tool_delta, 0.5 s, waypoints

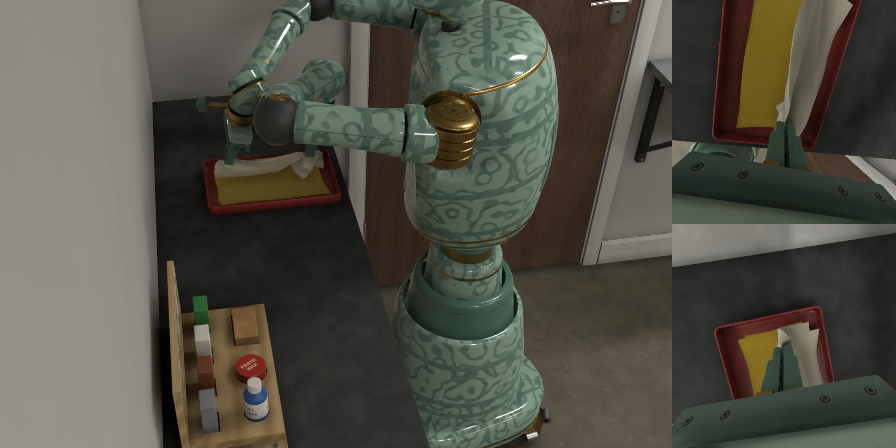R -239 1121 1638, -28 95 13, -18 -18 97, 2. L -57 1122 1671, -16 98 14, -17 -17 97, 2. Base. Camera 2047, 0 63 78, 100 0 0

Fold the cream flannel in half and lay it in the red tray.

R492448529486500496501 L495448531486500498501 B500500500
